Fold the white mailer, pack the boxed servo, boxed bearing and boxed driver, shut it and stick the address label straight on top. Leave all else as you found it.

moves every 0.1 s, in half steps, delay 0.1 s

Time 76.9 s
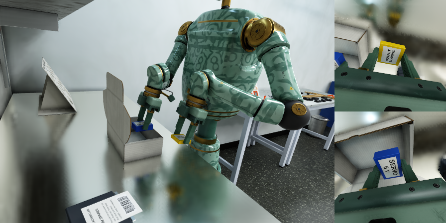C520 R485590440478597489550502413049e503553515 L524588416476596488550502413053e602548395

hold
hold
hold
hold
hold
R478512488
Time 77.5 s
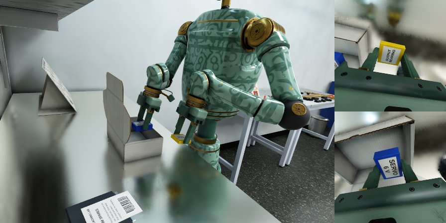C520 R485590440479597489550501413049e503553516 L524588416476596488550502413053e603548395

R457530473502500499500
R451556468
R459578473
R475582485
R488576493e496490493
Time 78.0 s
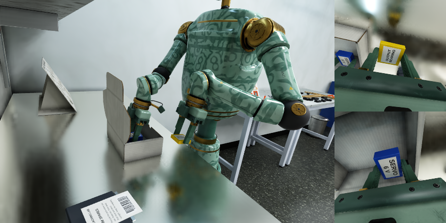C520 R476604434479597491549503413049e499548511 L524588416476596488550502413053e602548395

R498558499
R498538501498500501514
R502520501
R501506502
hold
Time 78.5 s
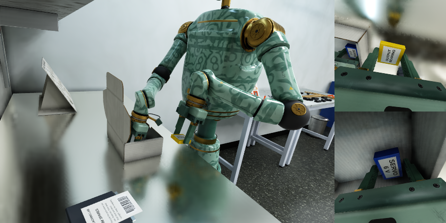C520 R475615434479597490550502413063e499546509 L524588416476596488550502413053e602548395

hold
hold
R509466504
R518430511 L497498503
R521402521 L478498525501500498500
R516396535 L456500548503500495500
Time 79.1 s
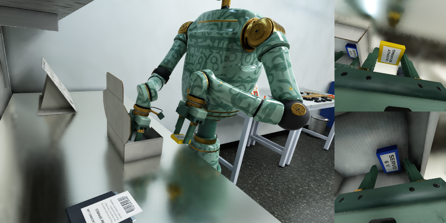C520 R477606435479597490550502413063e499548511 L523588416476596488550502413053e602548395

R495410562502498499500e493522542 L435502571502500493500
R474434589503498497508e486526560 L422500583502500493500
R459462608503498497500e485528575 L418498589504500493500
R451480618504498499509e484528588 L416498591504500493500
R450494621504498499500 L420500590505502494500
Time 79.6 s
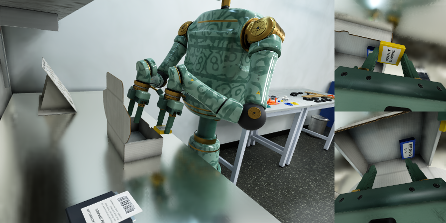C520 R472588455480597489551501414080e497555525 L505588436483598491550501413053e578556407

R449498625504498499508 L420500588505500494500
R449500625504498499500 L431498577503500495500
R449500623504496499509 L445498562503500497500
R449502623 L471498536
R449502623502498499509 L491498513
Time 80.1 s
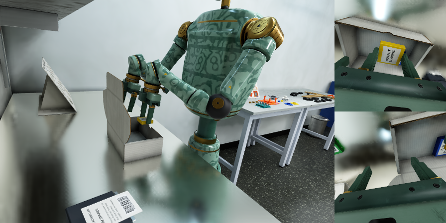C520 R457587489482598490553502415097e492558558 L486588455488599493549500413053e553555424

R451500623502498501500
R450502621504498499504 L501500498500500500500
R451516617503498497500
R451534610505498494500e517480572
R456558598506498492500
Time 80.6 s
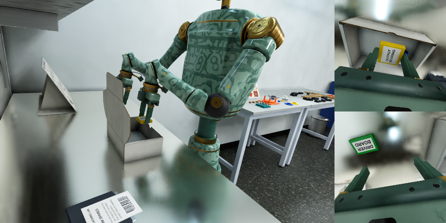C520 R444591520484598492555502417110e493551583 L486588455487599494549501413053e553555424

R464576584505498490500
R472582562504500493500
R484570538503500497500
R494542516502500499500
R499516504
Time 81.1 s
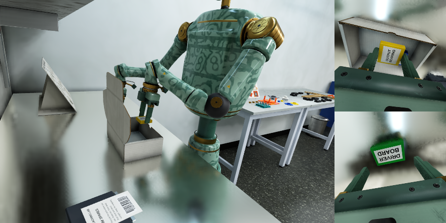C520 R438608534490599495556501417110e496551587 L486588455487599494549501413053e553555424

hold
hold
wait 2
L494524495
L487552491
L487578491
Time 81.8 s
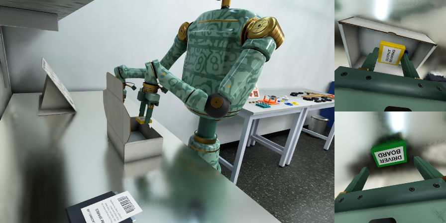C520 R438608535490599495556502417110e496552586 L486590455488599494549501413053e553555424

L490588495500500500500
L495584497
L499568498
L502550499
L502534499501500502514
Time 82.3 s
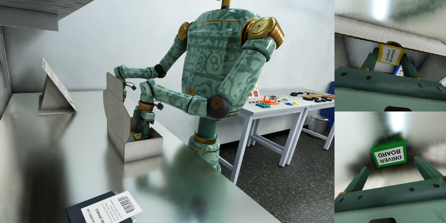C520 R438608534490599495556502417110e496552586 L483610454488599493550500413053e555556426

hold
L500504500500500500500
hold
hold
hold
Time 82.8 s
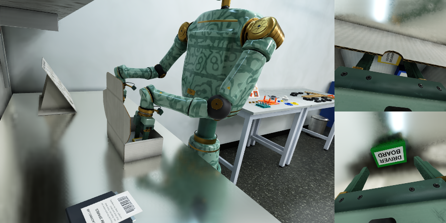C520 R438608534490599495556502417110e496552586 L483614454488599493550500413067e555557426

R509516504
R516532506500502500500
R514542504
R506538500498500501469
R502524499
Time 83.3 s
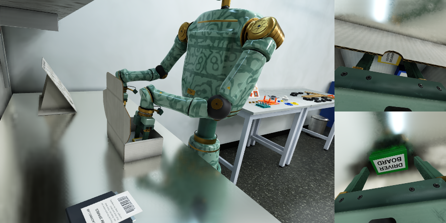C520 R440615535490599495555502417110e498553586 L483614454488599493550500413067e555557426

R500508500
hold
hold
R500500500500500500494
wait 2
R501466502 L505464503
R504430499 L512426505
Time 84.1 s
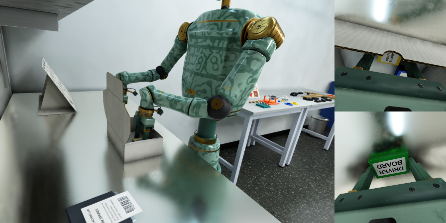C520 R440617535490599495555501417082e499554586 L483614453488599493550500413067e555557426

R509400483499500502500e485484513 L520396498499500502500
R520394461499502504500e481488499 L533394486500500506500
R531402437498502507500e476496482 L555412455497500511500
R538420416498502507500e472504462 L574440426496500514500
R546450395499502502500e473516435 L589468407495500512500
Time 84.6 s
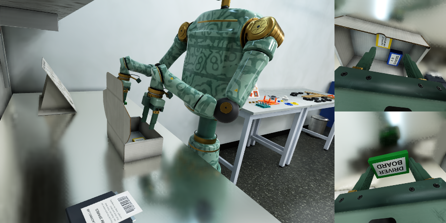C520 R444593526485599493554502416082e495551587 L492590448481598492549503413067e561558421

R550476385e477522413 L593486400496500507500
R552494378501502498500e485526398 L599496396495500504500
R552500378501502496500e492522394 L597500398
R550502379499504496500e498516392 L584500411496500499500
R551502377499504496500e503512389 L570500427
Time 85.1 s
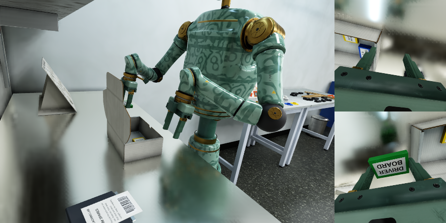C520 R457589496486599494552503415082e491556565 L517587423476596489549503413067e590554401

R552504378501502496500e509506387 L540500459498500501500
R551504381501502496500
R542502396 L501500498
R534500417498502499500
R521500452
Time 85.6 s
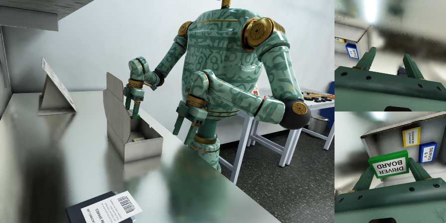C520 R470590464489599496550502414082e493556534 L524587416475596488549502413067e603547394

hold
hold
hold
hold
R478516490
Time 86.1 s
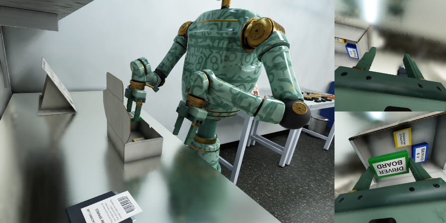C520 R472590462489599495550501413082e494555532 L524587416475596488549502413067e603547394

R456536479
R450562477
R459582481501500502500
R476588488
R490580495
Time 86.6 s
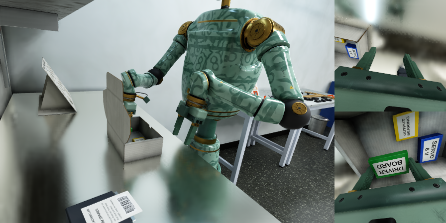C520 R462607458490599497550503413082e491552528 L523587416476596488549502413067e603547394

R498560501
R499540502498500501515
hold
R500506500
hold
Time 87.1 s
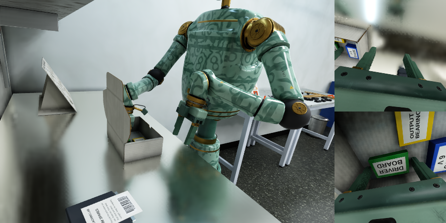C520 R462616458489599496550502413097e492552527 L524587416475596488549502413067e603547394

hold
hold
R505468503 L479484492503526510497
R510432505 L458470483506552519500
R515398508e491500513 L445462477506566527497
R513388515498494501487 L446462478506566527494
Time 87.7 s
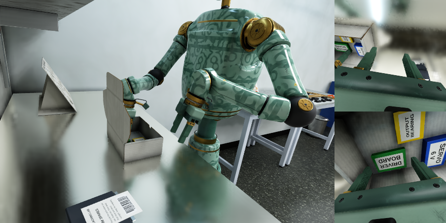C520 R463607458489599496550502413097e492553529 L518584414466594497527507404061e604544392

R489400549482464503500 L446460478508566527500
R465422585469434507487 L448460480508566527497
R454434607459416510500 L449460482508566527500
R453434610457410510487e483482668 L448460480506566527500e471496492
R456434605457410510500e493472646 L445466475506564527500
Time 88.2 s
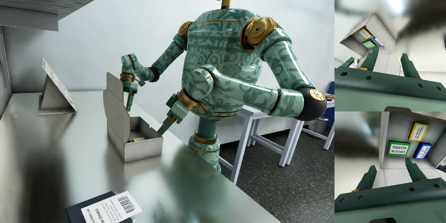C520 R457585475493594467584488447059e485553553 L505574408452583528467513407055e603537385

R452436593455410511496e495466612 L442474471507562525500
R435444557453408512500e480466545 L434482467507560525500
R419460514455412511500e456470471 L430488468507558523500
R413474480459422510500e441468419 L435492471504552522500
R423484466467438510500e440462401 L448494473503540518500
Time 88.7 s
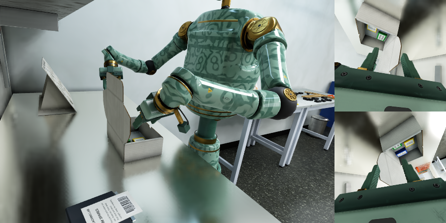C520 R438571489529573438593492535054e477544567 L487569400460569560418504442055e578538386

R457490473481464508500 L473496485501522510500
hold
R502498501501498502500
hold
L499500498500500500500
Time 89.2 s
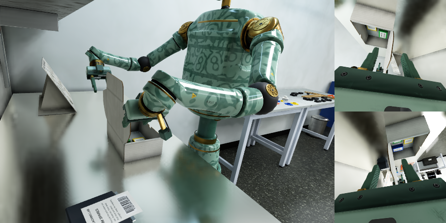C520 R433570485538568438586498550054e472540558 L484568398463567565413500451055e571536387

hold
hold
hold
hold
R501498502
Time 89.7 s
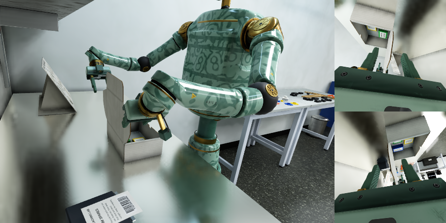C520 R433570485538568438586497550054e472540558 L483568398463567565413500451055e571536387

R501498504 L501500502
hold
R502500501 L502498501
hold
hold
R505508490500500500492 L495510510500500500491
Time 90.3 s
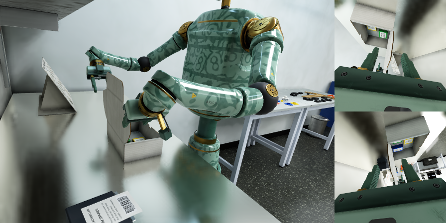C520 R433570485538568438587497550054e472540558 L483568398463567565413500451055e571536387

R511520480499500498480 L488520522502500499479
R515530473 L480530533501502498500
R516532468499500498492 L477534536501502498492
R516530468 L479532533
R514524475500500500474 L485524525500502500474
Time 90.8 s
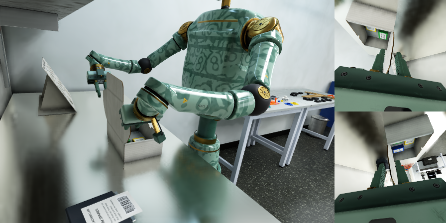C520 R436576480539568438586496550026e474542554 L480574403465567566412502452026e567539391

R508514485 L492512515
hold
hold
hold
Re499498504
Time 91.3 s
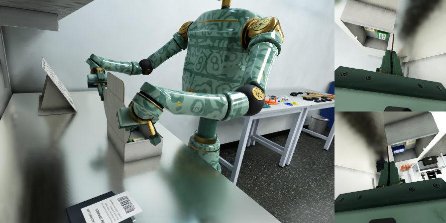C520 R437578477539568437586497550002e475543552 L478576406465567566412501452002e565540393

Re493494512
R507508494499502498500e493492519 L498506509501500498500
R512508497501516498500 L503506512501486498500
R520508498501534498500 L509506516499466498500
R534510501502560499500 L518508526498440499500
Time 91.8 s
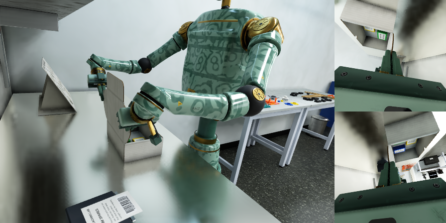C520 R437578478536568436588496546002e474542557 L478576406463567565414502449002e567540392

R544510500502580499500 L524510533498418499500e618550518
R551510496498590501500e603562568 L525512543499408502500e612556540
R551512489497588503500e616568526 L520512548497412505500e581564570
R546512480495590504500e633576478 L513514550500414506500e550580613
R539512476492588502500e644574431 L506514550502416508500e517586658
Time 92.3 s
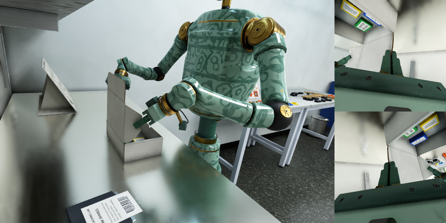C520 R446578479483568428598502478002e497557575 L484576413428566521470498405002e594553400

R533512478486582502500 L501516546503420512500
R530512483485574505500 L500518542503426516500
R527512486482564509500 L502520537501438518500
R526514490481554514500e607498446 L505522532499450523500
R522516496478536519500e573494485 L509524522496466528500e525496578
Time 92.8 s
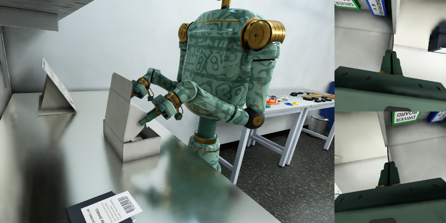C520 R455581475432556453559502419002e536569555 L485578423424554465541498409002e596569445

R520520503478522525500e553492511 L513526517493478531500e537494548
R519524507478512531500e542492523 L518530511487488533500e542492529
R517528509479506535500e532492524 L521532508484494536500e538492524
R514530511481498535500e514496525 L521534506481502535500e531494506
R511530509485494534500e486502531 L516532506482506530500e518500476
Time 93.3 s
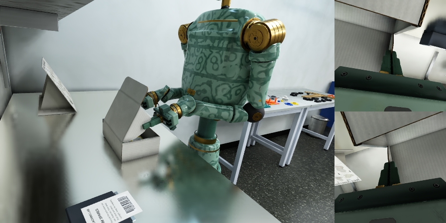C520 R461587475413527459542497409002e550567556 L488584427419525446556504417002e604568458

R506522507490496524500e476502526 L511524503487506520500e508502471
L504512501e504500484
R500502500
R500500500500500500500
hold
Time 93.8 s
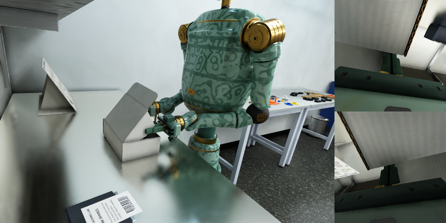C520 R462591476412509454546498411002e547568561 L490588428415506447553503415002e607568454

hold
R500500500500500500520
hold
hold
hold
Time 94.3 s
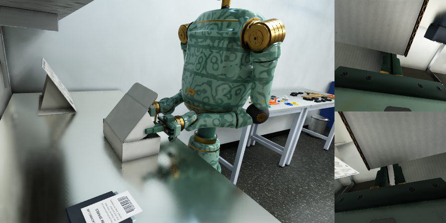C520 R462591477412508454546498411022e546568561 L490588428415506447553503415002e607568454

R500498500
R513498509
R531496522
R551496533
R559494539500500500500
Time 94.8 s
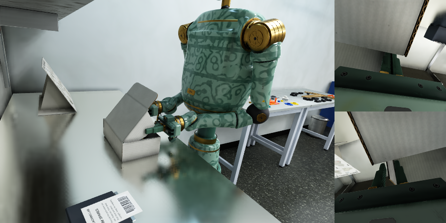C520 R466590480412508454546498411022e549567564 L490588428415506447553503415002e607568454

R540488544512492497500
R509476545525482493500e515478564
R490468543531474493500e488480574
R480464533534472494500
R475470522534472494500
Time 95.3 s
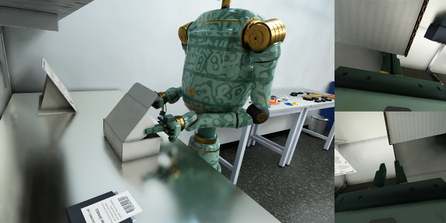C520 R472585491419522445558510419022e554562579 L490588428415506447553503415002e607568454

R471478515535470492500
R471482515536470489500
R471480515536470489504
R465472508544466487500e324428539
R459464502552460487500
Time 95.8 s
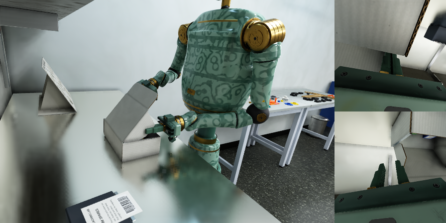C520 R462577495440549437580529447026e511550600 L490588428415506448553503415002e607568454

R453458497558456485500
R454452486560454484500
R453446474562452484500
R456440463564452483507e385454384
R463434451566450483500e392450352
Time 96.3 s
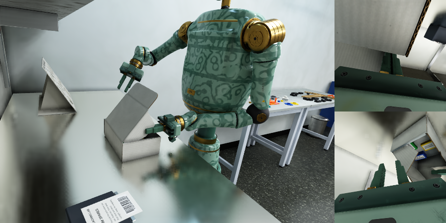C520 R451566492469582452594533494026e480534592 L490588428415506448553503415002e607568454

R477432436566448483516
R506438415556454486500
R542452400545464489522
R565468395533476492500
R575478399526482495530
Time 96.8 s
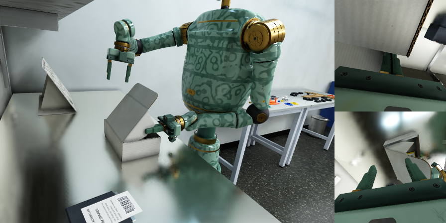C520 R453552472493599489590511543070e459518552 L490588428415506448553503415002e607568454

R571488417514490498500e515470387
R561496436506496500500
R536500466
R513500488
hold
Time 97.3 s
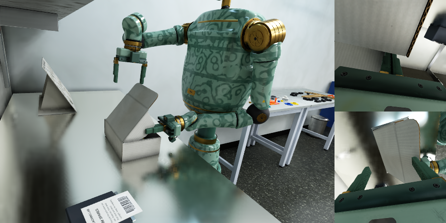C520 R467550455494600499587506549101e462509526 L490588428415506448552503415002e607568454

hold
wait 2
R499500498
hold
R499500498
hold
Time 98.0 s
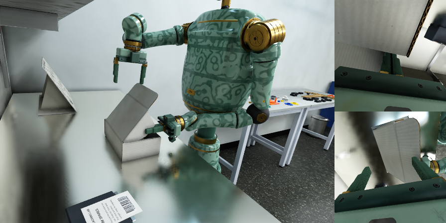C520 R467550455495600498587506549101e462510526 L490588428415506448553503415002e607568454

hold
R502534499499498498500
R504564499499496498500
R514562506
R522544512500498500496
R525540514499500502500e509536516
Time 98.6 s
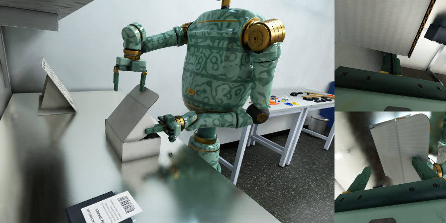C520 R468559455496600498586505551100e464517527 L490588428415506448552503415002e607568454

R522544512497500505486e513542515
R518548511496500507500
R512550507493500512484
R506548505493500512500
R498544501495500510486 L501500502504500499500
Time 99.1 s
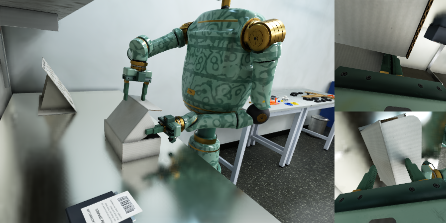C520 R473569458491599495586510550066e466525531 L490589428415506447553503415002e607568454

R493538498495500510500
R488528493493500510481
R488518493492500515500
R493514496491500517500
R495510497493500512500
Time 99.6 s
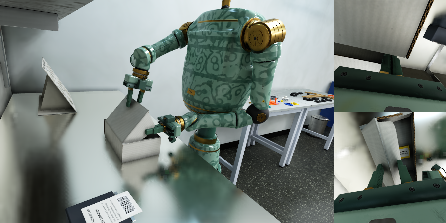C520 R472576457482598489584521550034e469531533 L490589428416506447553503415002e607568454

hold
hold
hold
R498506501
L501498502502502501510
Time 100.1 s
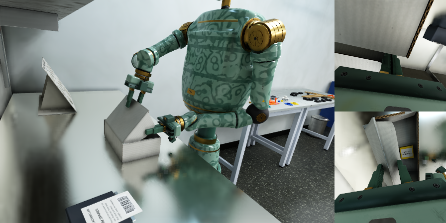C520 R471577457476596486583527549034e469533534 L490589428416507447553503416002e607568455

hold
hold
hold
L510502507
L532500518
